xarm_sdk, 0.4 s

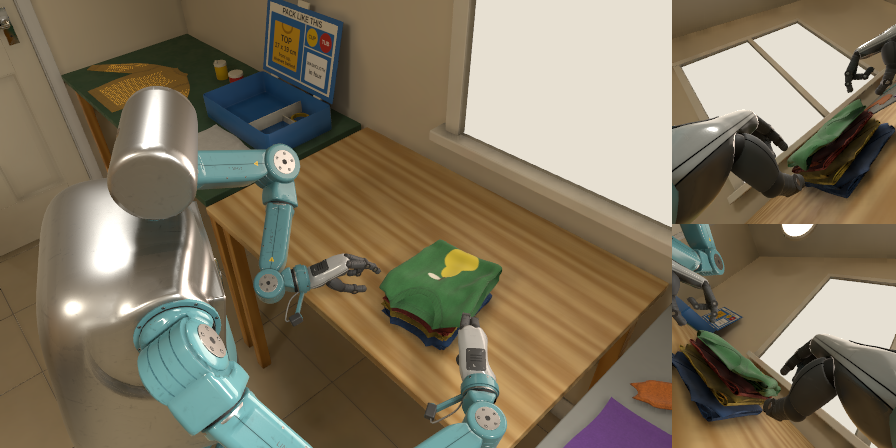R 593 -164 98, 39 72 -57, 27 50 82, 27, tips 15 18 124, 15 76 125, 6 44 74. L 480 63 88, 81 -11 -57, -57 8 -82, 27, tips 15 -18 124, 15 -76 126, 6 -43 74. Base. Camera 157 -759 989, 23 73 -64, 93 -35 -7
right.set_servo_cartesian([593.2, -164.3, 97.7, 124.8, 0.1, 151.8])
right.set_gripper_position(239)
right.move_thumb(15.0, 17.5, 124.2)
right.move_index(14.9, 75.5, 125.4)
right.move_middle(6.4, 43.5, 74.2)
left.set_servo_cartesian([479.6, 63.3, 87.5, -125.1, -0.1, -98.0])
left.set_gripper_position(237)
left.move_thumb(15.0, -17.8, 124.2)
left.move_index(15.5, -75.9, 125.5)
left.move_middle(6.0, -43.3, 74.2)
base.move(0.0, 0.0, 0.0)

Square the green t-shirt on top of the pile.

right.set_servo_cartesian([602.3, -142.3, 88.4, 124.9, 0.2, 151.7])
right.set_gripper_position(235)
right.move_thumb(14.9, 17.7, 124.2)
right.move_index(14.6, 76.0, 125.4)
right.move_middle(6.4, 43.7, 74.1)
left.set_servo_cartesian([504.6, 59.7, 73.4, -125.1, -0.2, -98.1])
left.set_gripper_position(239)
left.move_thumb(14.8, -17.2, 124.2)
left.move_index(15.4, -76.4, 125.5)
left.move_middle(5.8, -43.4, 73.7)
base.move(0.3, 0.0, 0.0)
